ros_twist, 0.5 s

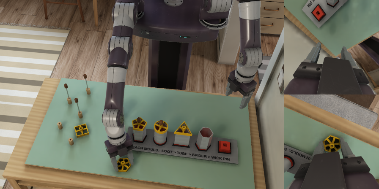R 691 -114 881, 28 18 -94, 55 -84 0, 54. L 432 295 1043, 0 0 -100, -76 -65 0, 69. Base. Camera 1287 50 2018, -64 -10 -76, -15 99 0

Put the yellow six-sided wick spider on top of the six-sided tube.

right_twist: {linear: {x: 0.000, y: 0.000, z: 0.027}, angular: {x: 0.00, y: 0.01, z: 0.00}}
right_gripper: {position: 0.044}
left_twist: {linear: {x: 0.000, y: 0.000, z: 0.000}, angular: {x: 0.00, y: 0.00, z: 0.00}}
left_gripper: {position: 0.069}
cmd_vel: {linear: {x: 0.000, y: 0.000}, angular: {z: 0.000}}
